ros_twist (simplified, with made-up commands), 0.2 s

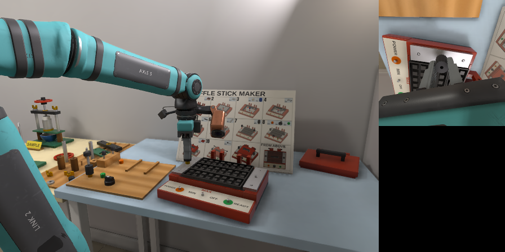R 388 -192 88, 1 0 -100, 100 4 0, 24. Camera -349 -310 368, 96 14 -24, 14 -99 -2

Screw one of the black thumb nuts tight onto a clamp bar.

twist: {linear: {x: 0.003, y: 0.003, z: 0.000}, angular: {x: 0.00, y: 0.01, z: -0.71}}
gripper: {position: 0.021}
